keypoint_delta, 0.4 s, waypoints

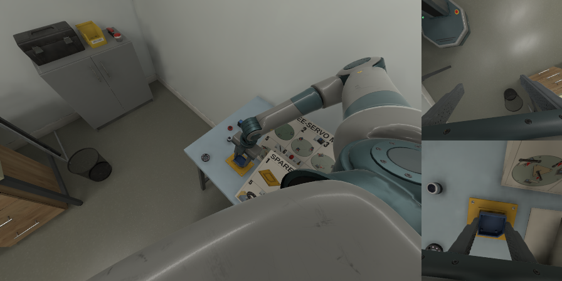R 155 736 356, 0 100 0, 67 0 -74, 57. L -654 348 77, 0 100 0, -90 0 -43, 128. Base. Head -25 57. Camera 781, 0 84 54, 100 0 0

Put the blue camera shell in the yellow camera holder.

R500504502506499494494500509 L500500499500500501500500501 B500500500 E500500
